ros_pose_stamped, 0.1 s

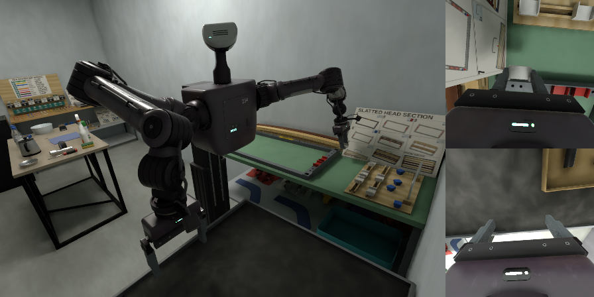R 387 -475 1042, 0 0 -100, 0 -100 0, 110. L 335 640 895, 24 0 -97, 1 -100 0, 46. Base. Camera 732 -625 1441, -69 60 -40, 68 72 -9
right_pose: {position: {x: 0.3870, y: -0.4754, z: 1.0419}, orientation: {x: -1.000, y: 0.000, z: 0.001, w: 0.001}}
right_gripper: {position: 0.1100}
left_pose: {position: {x: 0.3347, y: 0.6405, z: 0.8954}, orientation: {x: -0.992, y: -0.003, z: -0.122, w: 0.000}}
left_gripper: {position: 0.0461}
base: {forward: 0.0000, left: 0.0000, turn_left: 0.000}

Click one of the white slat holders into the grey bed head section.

right_pose: {position: {x: 0.3868, y: -0.4754, z: 1.0422}, orientation: {x: -1.000, y: 0.000, z: 0.001, w: 0.001}}
left_pose: {position: {x: 0.2953, y: 0.6413, z: 0.8931}, orientation: {x: -0.993, y: 0.002, z: -0.122, w: 0.000}}
left_gripper: {position: 0.0363}
